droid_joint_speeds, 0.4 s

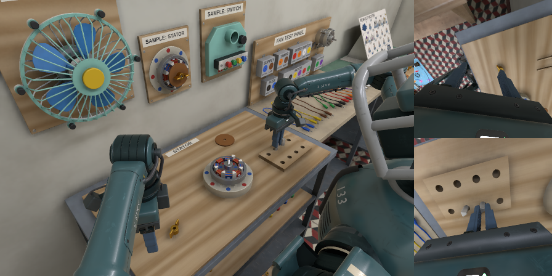R joints 120 49 -120 106 -72 79 51, 443 -233 57, -1 0 -100, 0 100 0, 10. L joints 143 68 -123 114 -67 98 102, 371 329 158, 0 0 -100, 87 -50 0, 70. Torso joints 294. Base. Camera 39 463 642, 60 -54 -59, -67 -74 -1

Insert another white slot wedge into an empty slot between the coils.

[0.07, -0.03, 0.07, -0.05, 0.09, 0.12, -0.06, 1.00, 0.00, 0.00, 0.00, 0.00, 0.00, 0.00, 0.00, 0.36, 0.000, 0.000, 0.000, 0.000]
